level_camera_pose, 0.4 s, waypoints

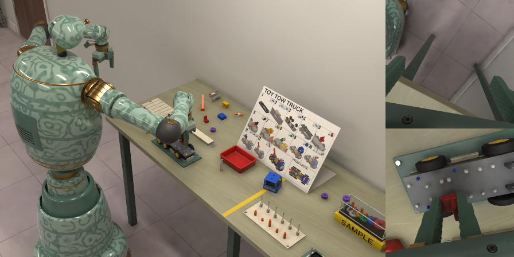R -43 1337 1764, 1 100 -1, -63 1 78, 19. L -459 1258 2267, 0 100 0, 50 0 87, 110. Base. Camera 1410, 0 58 81, 100 0 0
R489834691501600499437501578019 L385815817500600500550500587110 B500500500

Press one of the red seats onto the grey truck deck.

R490837691501600500437500578000
